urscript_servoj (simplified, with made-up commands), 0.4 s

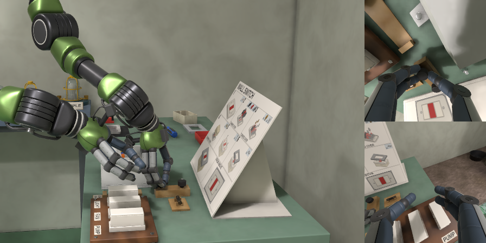R joints 12 -5 90 62 -59 35, 600 -221 143, 82 0 -57, 0 -100 0, 37, tips 0 -28 145, 12 27 146, -12 26 146. L joints -31 30 40 136 73 123, 608 -6 40, 23 -8 -97, 31 95 0, 13, tips 0 12 144, 12 -18 147, -12 -18 146. Torso joints 823. Base. Camera 888 -1169 468, -19 96 -22, 98 20 2
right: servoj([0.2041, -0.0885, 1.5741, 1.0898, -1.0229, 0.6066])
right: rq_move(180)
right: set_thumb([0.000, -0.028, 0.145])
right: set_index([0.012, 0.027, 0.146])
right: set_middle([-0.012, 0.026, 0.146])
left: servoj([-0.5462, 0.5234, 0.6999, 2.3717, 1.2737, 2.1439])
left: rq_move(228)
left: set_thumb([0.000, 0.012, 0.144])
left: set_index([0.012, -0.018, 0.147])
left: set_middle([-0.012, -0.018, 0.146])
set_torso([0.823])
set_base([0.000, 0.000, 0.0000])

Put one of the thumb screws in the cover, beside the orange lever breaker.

right: servoj([0.2043, -0.0904, 1.5768, 1.0893, -1.0233, 0.6069])
right: rq_move(179)
right: set_middle([-0.012, 0.027, 0.146])
left: servoj([-0.5464, 0.4663, 0.8794, 2.3882, 1.3626, 2.0584])
left: rq_move(255)
left: set_thumb([0.000, -0.001, 0.139])
left: set_index([0.012, -0.003, 0.141])
left: set_middle([-0.012, -0.005, 0.141])
set_base([0.000, 0.000, -0.0001])
